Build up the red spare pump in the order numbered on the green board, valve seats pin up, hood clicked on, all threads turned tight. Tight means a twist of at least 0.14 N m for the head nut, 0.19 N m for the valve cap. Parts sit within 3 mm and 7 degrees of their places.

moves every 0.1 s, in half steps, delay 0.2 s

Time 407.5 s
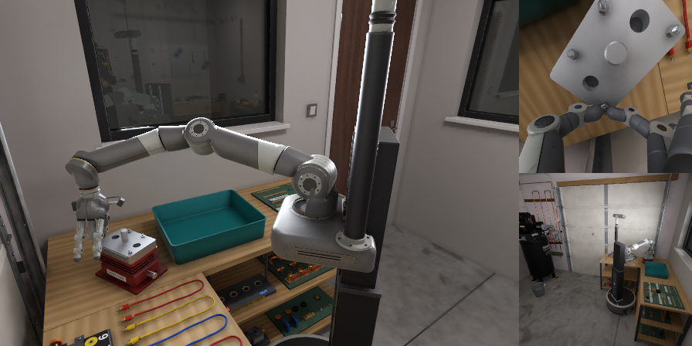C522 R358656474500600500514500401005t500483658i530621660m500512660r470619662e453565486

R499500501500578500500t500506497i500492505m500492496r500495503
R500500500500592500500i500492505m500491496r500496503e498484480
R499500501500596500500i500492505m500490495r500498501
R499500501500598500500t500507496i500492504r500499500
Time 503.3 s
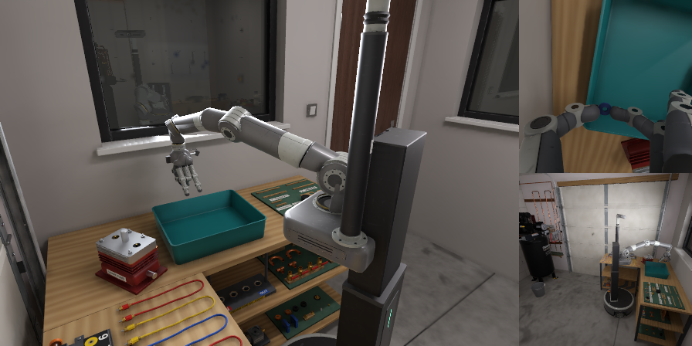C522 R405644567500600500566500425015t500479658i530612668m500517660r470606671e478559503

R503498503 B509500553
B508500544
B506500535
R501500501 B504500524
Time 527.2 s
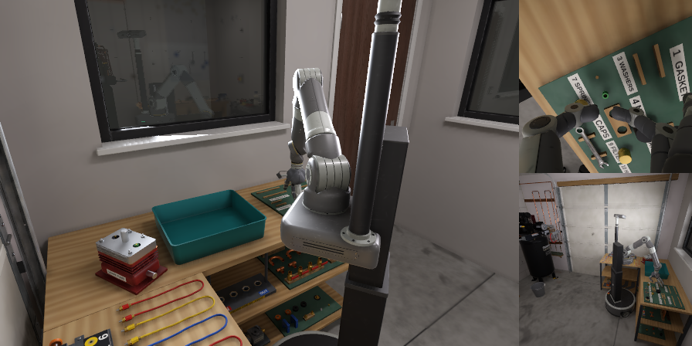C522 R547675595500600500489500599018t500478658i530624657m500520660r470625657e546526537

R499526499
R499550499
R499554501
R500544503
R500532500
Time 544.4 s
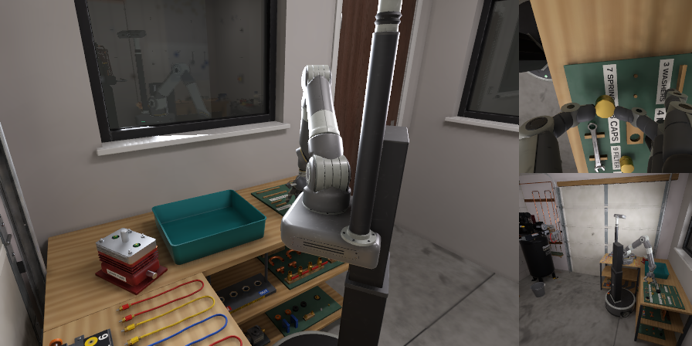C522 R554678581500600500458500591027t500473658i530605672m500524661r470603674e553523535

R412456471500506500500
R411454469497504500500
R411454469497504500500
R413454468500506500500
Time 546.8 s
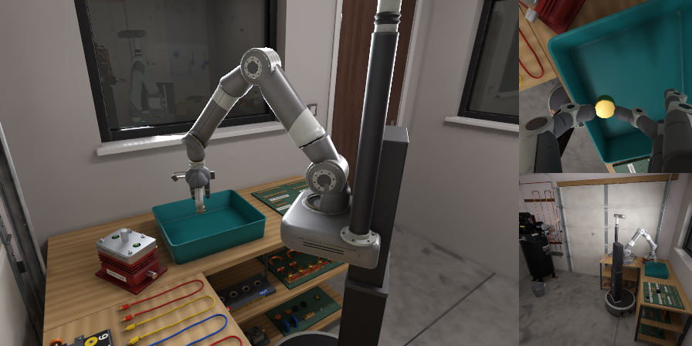C522 R437647519500600500484500599027t500473658i530605672m500524661r470606672e502510485

R425492430500504503500
R428490428499504501500
R428490425500506500500
R428490425500506500500
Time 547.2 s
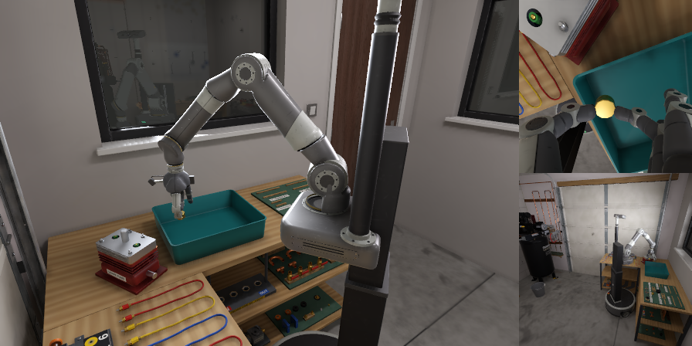C522 R420646503500600500488500599027t500473658i530605672m500524661r470606672e495514479

R431492422499504501500
R432492424500504503500
R438492427501506501500
R445492432500506500500
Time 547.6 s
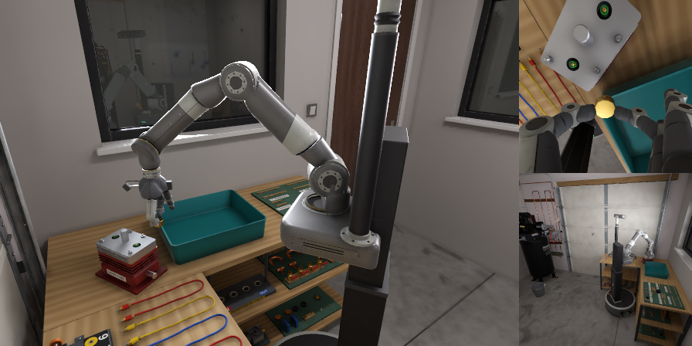C522 R405644486500600500492500600027t500473658i530605672m500524661r470606672e487520471

R455494443
R468494458499502501500
R480496475
R494498490
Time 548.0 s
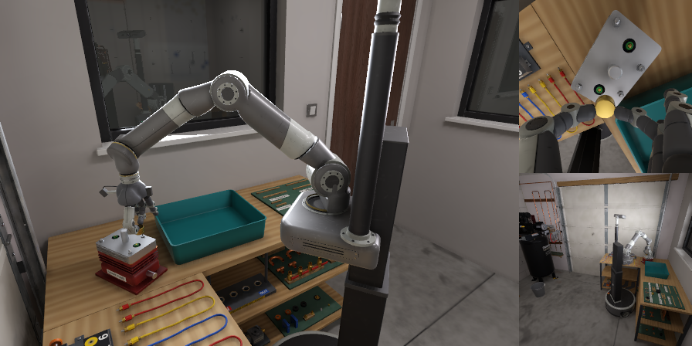C522 R393642472500600500495500600027t500473658i530605672m500524661r470606672e480526464

R499498499
hold
hold
hold
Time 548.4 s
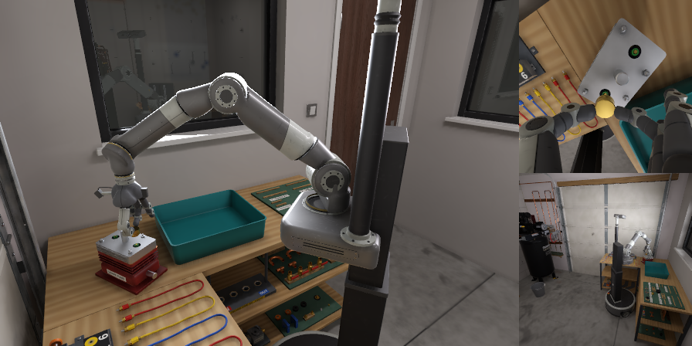C522 R392642469500600500496500600027t500473658i530605672m500524661r470606672e479528462

R500522500
R501544499
R501546499
R501532501
R501520501
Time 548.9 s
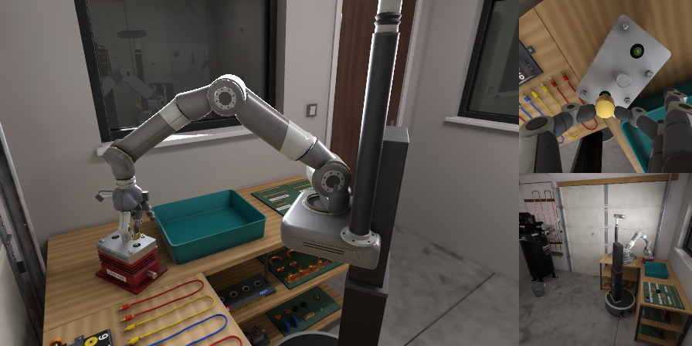C522 R392647469500600500496500600027t500473658i530605672m500524661r470606672e478530463

R501514501
R500508500
hold
R500502500
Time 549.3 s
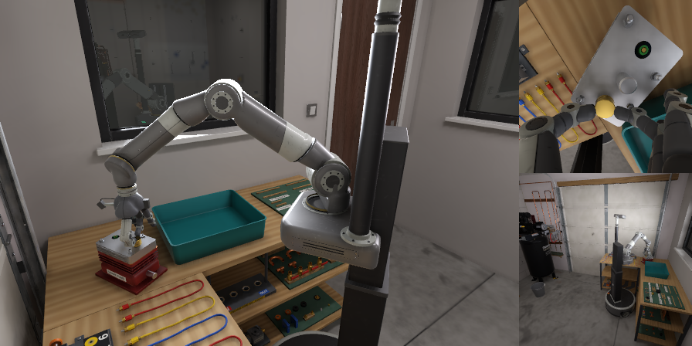C522 R392653469500600500496500600027t500473658i530605672m500524660r470606672e476532463

hold
R500500500
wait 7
R500500500500508500500
R500500500500544500500t500511495m500484493
R501502499500582500500t500511494
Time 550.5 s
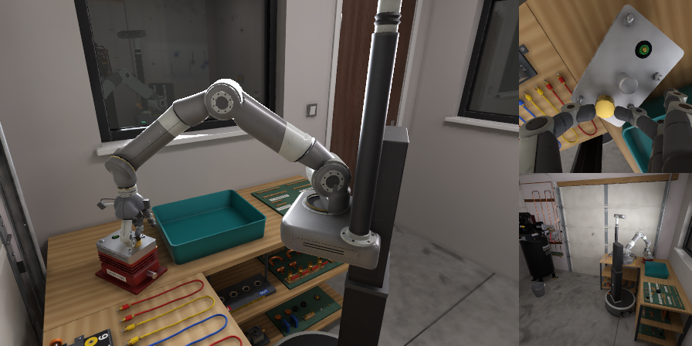C522 R392653469500600500496500600027t500473658i530605672m500524660r470606672e476532463

R501502499500598500500
R501502499501602499500
R501500499501602499500
R501500499500600500500
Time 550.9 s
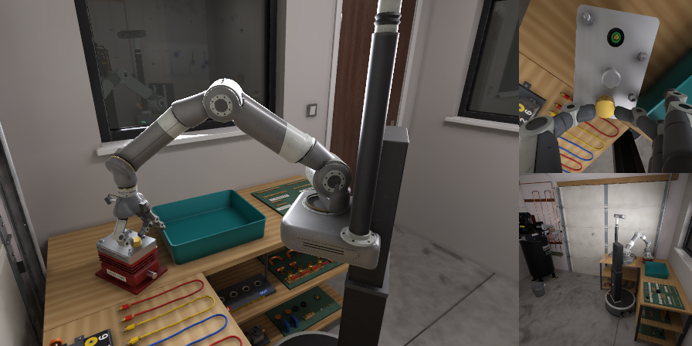C522 R392653469499600500547501588027t500473658i530605672m500524660r470606672e476532457

R501500499500600500500
R500502500500594500500t500508496m500488495
R500500500500556500500t500503499m500496499r500501500
R500500500500518500500t500499500m500501500
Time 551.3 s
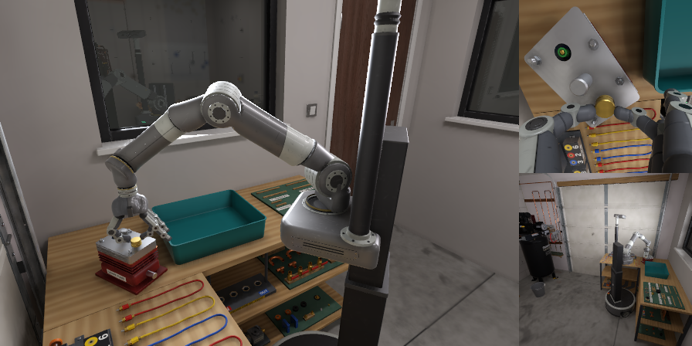C522 R392653469500600500596500529027t500473658i530605672m500524661r470606672e475535449

Rt500498500m500502500
Rt500497500m500503500r500500501
Rt500498500i500502498m500503500r500501500
R500500500t500499500i500510493r500510493
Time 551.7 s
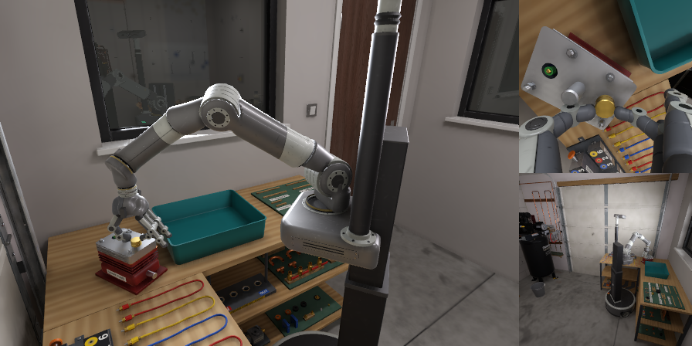C522 R392653469500600500600500503028t500472658i530605672m500524661r470606671e475536446

Ri500512492r500513490
R500500500500492500500i500513490r500512491
R500500500500456500500t500501500i500510492r500508493
R501500501500418500500i500508493r500506494
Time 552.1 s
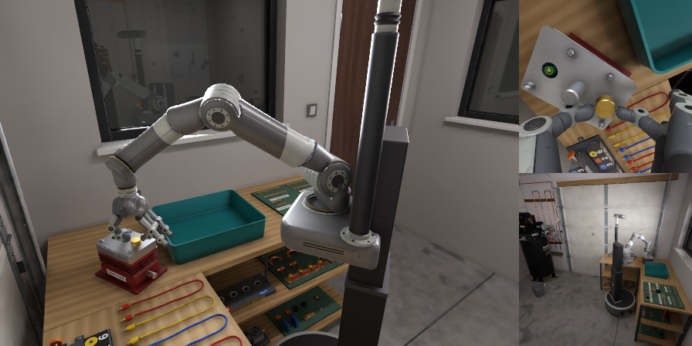C522 R392653469500600500600500504033t500471658i530613667m500527661r470614666e475536446

R500500503500404500500r500504496
R499498501500402500500r500503497
R500498500500400500500r500503497
R500500500500400500500i500501499
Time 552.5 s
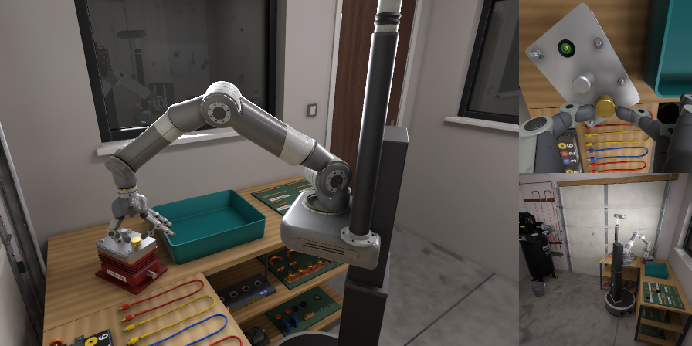C522 R392653469500600500585500553032t500471658i530623658m500527661r470619662e475534451

R500500500499402499500r500507494
R499500501499408499500t500504500m500495500e502496541
R499500501499442501500t500503499i500499501m500495498r500506494
R501498501499486501500t500510496i500495505m500483492r500500499
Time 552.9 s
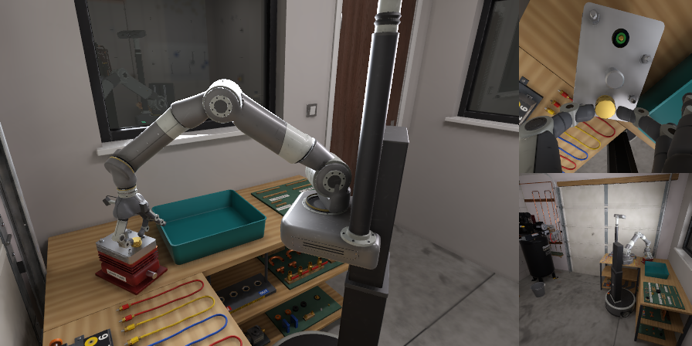C522 R392653469500600500523500597032t500471658i530624657m500527661r470618663e475533459

R503500500500540500500t500517491i500493506m500473484r500495504
R503500500500584500500t500521488i500493506m500469480r500494505
R503500500500600500500i500492506m500469481r500494504
R503500500500602500500t500520489i500492506m500470482r500495503
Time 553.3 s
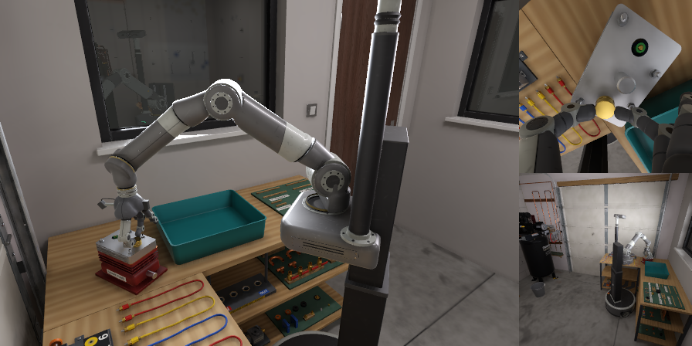C522 R391653469500600500510500599028t500473658i530621660m500524660r470617663e476532461

R503500497501602499500t500518490i500492506m500473485r500496503
R503500497501602499500t500516491i500492505m500476487r500492505
R503502497500600500500t500514492i500492505m500479488
R503502497500594500500t500510495i500497502m500484493r500498501
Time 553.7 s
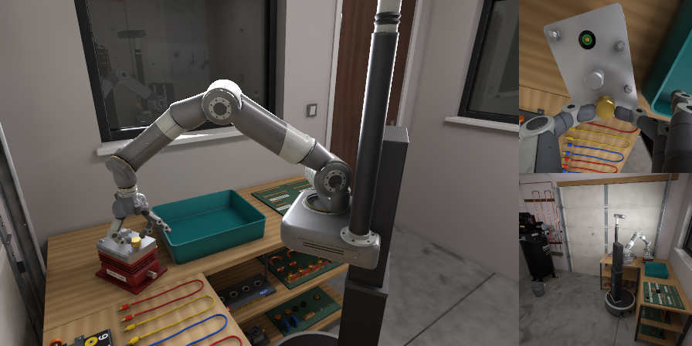C522 R392653469500600500577500564027t500473659i530612667m500524660r470610668e475533453

R500500497499556499500t500504498i500503499m500494498r500504498
R500500497499508499500t500499500i500505497m500501500r500506496
R500502497500456500500t500498500m500502500
R501502499501416501500t500497500m500503500r500502499
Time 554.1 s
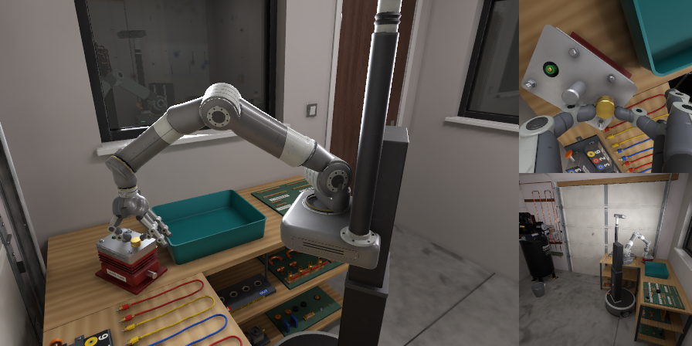C522 R392653469500600500600500505027t500473659i530607671m500524661r470606671e475535447

R500500500500402500500
R500498503500402500500
R499498501500402500500i500507495r500506495
R500500500500402500500t500500499i500510492r500507494
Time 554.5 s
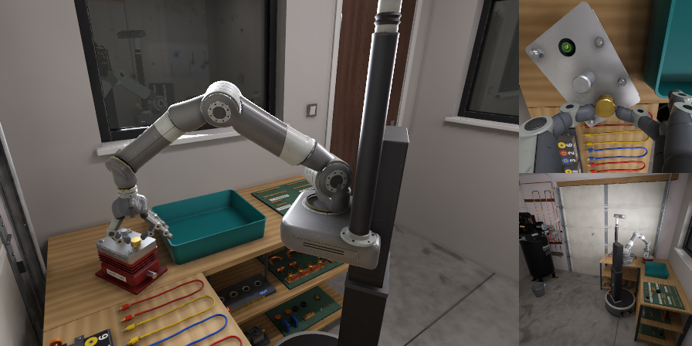C522 R392653469500600500584500555032t500471659i530610669m500526661r470611668e475534452

R499500501500402500500i500509493r500511491
R499500501500408500500t500505500i500508493m500495500r500510491
R500498500500442500500t500506498i500506494m500490496r500505496
R500498500500488500500t500503500i500506495m500497499r500504497
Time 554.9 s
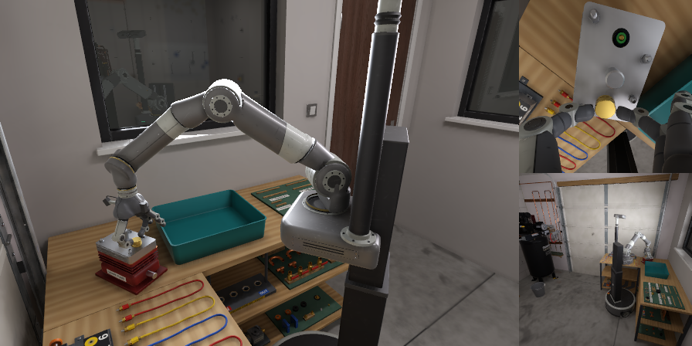C522 R392653469500600500522500597033t500471658i530617664m500527661r470617663e475532459

R501500501499540499500t500505498i500503497m500491496r500500501
R503500500500582500500t500512494i500500499m500479489r500494505e500502482
R501500499500600500500t500519489i500495504m500470481r500493506
R501500499500602500500i500494505m500471482r500492506
